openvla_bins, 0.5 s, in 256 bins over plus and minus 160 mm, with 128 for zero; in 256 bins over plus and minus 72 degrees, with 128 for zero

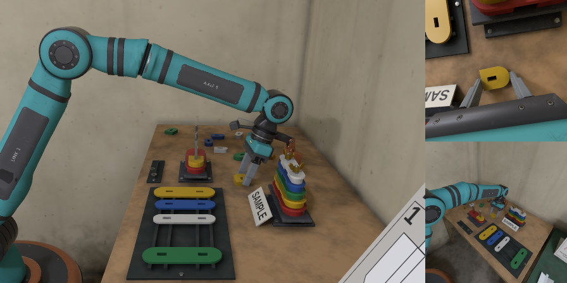R 92 103 1077, -36 89 26, -14 -33 93, 58. Camera 465, 3 -94 -33

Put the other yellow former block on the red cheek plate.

126 106 123 128 128 128 106
